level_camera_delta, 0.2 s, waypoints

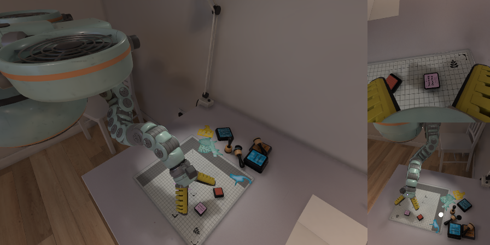R 38 515 238, 53 65 -55, -72 -1 -69, 87. Camera 585, -1 66 76, 100 2 0

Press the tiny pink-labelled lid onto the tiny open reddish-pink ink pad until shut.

R505530493500501499460
